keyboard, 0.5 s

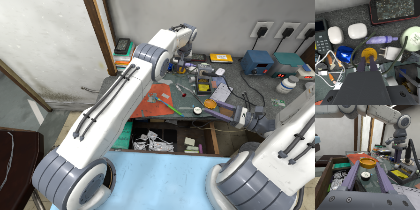R 218 488 346, -88 0 47, 47 -1 88, 47. L 131 550 646, 3 97 23, 99 0 -14, 12. Camera 566, 0 81 58, 100 0 0

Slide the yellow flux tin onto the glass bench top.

R> x9 L> a2 r21 s3 z16
